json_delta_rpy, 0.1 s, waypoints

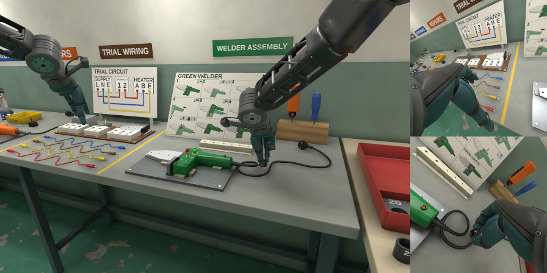R 97 -246 43, -7 -12 -99, 86 -50 0, 15, tips 15 30 124, 24 61 126, 6 60 126, -10 40 60. L 223 300 195, 5 -14 -99, -97 -25 -1, 96, tips 15 12 123, 21 -106 124, 4 -106 125, -13 -107 122. Base. Camera -571 6 399, 93 -10 -36, -13 -99 -4

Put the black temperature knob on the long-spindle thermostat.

{"right": {"position": {"x": 5.8, "y": 23.0, "z": 25.9}, "rotation": {"roll": 0.4, "pitch": -0.1, "yaw": 21.8}, "grip": 0.01, "thumb": {"thumb_x": 0.6, "thumb_y": 9.2, "thumb_z": -2.4}, "index": {"index_x": -0.7, "index_y": -3.2, "index_z": -0.8}, "middle": {"middle_x": 0.4, "middle_y": -4.6, "middle_z": -1.9}, "ring": {"ring_x": 0.0, "ring_y": 1.8, "ring_z": -3.7}}, "left": {"position": {"x": -0.2, "y": -0.1, "z": 0.5}}, "base": {"forward": -0.2, "left": -0.2, "turn_left": 0.0}}
